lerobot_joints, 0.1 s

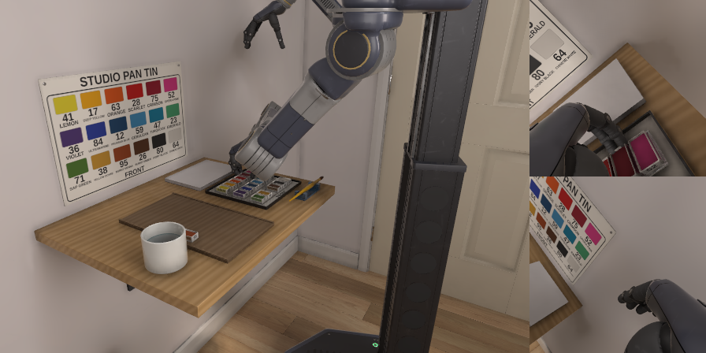R joints 92 88 -45 111 93 -98 18, 366 -383 409, 0 0 -100, 100 0 0, 96, tips 15 -12 123, 21 106 124, 4 106 125, -13 107 122, -28 104 102. L joints -20 42 -70 72 4 -73 68, 395 -200 25, 2 -1 -100, -93 37 -2, 34, tips 15 -21 124, 23 -70 125, 7 -70 125, -10 -42 56, -22 -41 51. Torso joints 674. Base. Camera 117 965 495, 17 -91 -37, -98 -18 0
{"right_j1.pos": 92.3, "right_j2.pos": 87.9, "right_j3.pos": -44.7, "right_j4.pos": 111.2, "right_j5.pos": 92.8, "right_j6.pos": -97.9, "right_j7.pos": 18.3, "right_grip.pos": 100, "right_thumb_x.pos": 14.9, "right_thumb_y.pos": -12.0, "right_thumb_z.pos": 123.1, "right_index_x.pos": 21.1, "right_index_y.pos": 105.6, "right_index_z.pos": 124.2, "right_middle_x.pos": 3.9, "right_middle_y.pos": 106.3, "right_middle_z.pos": 125.3, "right_ring_x.pos": -12.6, "right_ring_y.pos": 106.7, "right_ring_z.pos": 121.6, "right_little_x.pos": -28.1, "right_little_y.pos": 104.4, "right_little_z.pos": 102.2, "left_j1.pos": -20.4, "left_j2.pos": 42.3, "left_j3.pos": -70.0, "left_j4.pos": 72.2, "left_j5.pos": 4.4, "left_j6.pos": -72.9, "left_j7.pos": 67.8, "left_grip.pos": 36, "left_thumb_x.pos": 15.5, "left_thumb_y.pos": -20.8, "left_thumb_z.pos": 124.2, "left_index_x.pos": 23.4, "left_index_y.pos": -70.1, "left_index_z.pos": 125.2, "left_middle_x.pos": 6.9, "left_middle_y.pos": -70.0, "left_middle_z.pos": 125.0, "left_ring_x.pos": -10.3, "left_ring_y.pos": -42.1, "left_ring_z.pos": 55.9, "left_little_x.pos": -21.8, "left_little_y.pos": -41.5, "left_little_z.pos": 51.1, "t1.pos": 674.0, "forward.pos": 0.0, "left.pos": 0.0, "turn_left.pos": 0.0}

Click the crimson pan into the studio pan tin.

{"right_j1.pos": 92.1, "right_j2.pos": 87.9, "right_j3.pos": -44.9, "right_j4.pos": 111.0, "right_j5.pos": 92.6, "right_j6.pos": -97.8, "right_j7.pos": 18.2, "right_grip.pos": 100, "right_thumb_x.pos": 14.9, "right_thumb_y.pos": -12.0, "right_thumb_z.pos": 123.1, "right_index_x.pos": 21.1, "right_index_y.pos": 105.6, "right_index_z.pos": 124.3, "right_middle_x.pos": 3.9, "right_middle_y.pos": 106.3, "right_middle_z.pos": 125.3, "right_ring_x.pos": -12.6, "right_ring_y.pos": 106.7, "right_ring_z.pos": 121.6, "right_little_x.pos": -28.1, "right_little_y.pos": 104.3, "right_little_z.pos": 102.2, "left_j1.pos": -20.8, "left_j2.pos": 41.9, "left_j3.pos": -70.0, "left_j4.pos": 70.8, "left_j5.pos": 4.0, "left_j6.pos": -71.7, "left_j7.pos": 68.2, "left_grip.pos": 20, "left_thumb_x.pos": 18.0, "left_thumb_y.pos": -48.4, "left_thumb_z.pos": 116.2, "left_index_x.pos": 22.4, "left_index_y.pos": -56.4, "left_index_z.pos": 121.6, "left_middle_x.pos": 5.5, "left_middle_y.pos": -56.4, "left_middle_z.pos": 120.4, "left_ring_x.pos": -10.1, "left_ring_y.pos": -42.0, "left_ring_z.pos": 55.9, "left_little_x.pos": -21.4, "left_little_y.pos": -41.5, "left_little_z.pos": 51.0, "t1.pos": 673.9, "forward.pos": -0.1, "left.pos": 0.1, "turn_left.pos": 0.0}
